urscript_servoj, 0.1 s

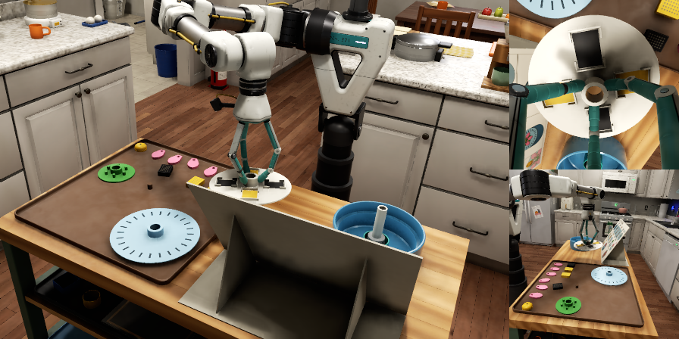R joints 107 36 -101 92 -80 82 71, 556 -78 150, 7 6 -100, -96 28 -5, 29, tips 0 -20 198, 18 11 199, -18 11 199. Torso joints 347. Base. Camera 1444 299 728, -80 -33 -50, -41 91 5
servoj([1.8731, 0.6206, -1.7685, 1.6012, -1.3903, 1.4351, 1.2418])
rq_move(213)
set_thumb([0.000, -0.020, 0.198])
set_index([0.018, 0.011, 0.199])
set_middle([-0.018, 0.011, 0.199])
set_torso([0.347])
set_base([0.000, 0.000, 0.0000])

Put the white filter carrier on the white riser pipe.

servoj([1.8882, 0.4644, -1.7423, 1.5913, -1.3713, 1.4235, 1.3620])
rq_move(234)
set_thumb([0.000, 0.004, 0.190])
set_index([-0.015, -0.007, 0.184])
set_middle([0.014, -0.008, 0.184])
